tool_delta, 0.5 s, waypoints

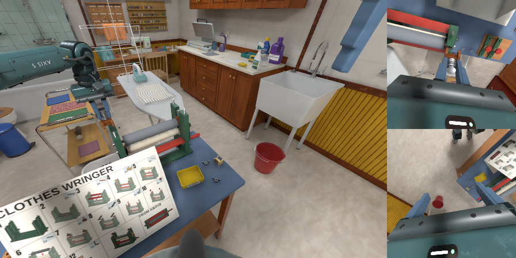R 259 53 211, 0 100 0, -100 0 -1, 110. L -331 305 471, -1 100 0, -84 0 -54, 20. Base. Camera 625, 0 62 79, 100 0 0

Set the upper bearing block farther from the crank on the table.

R500500500 L510574558499495499494 B500500500
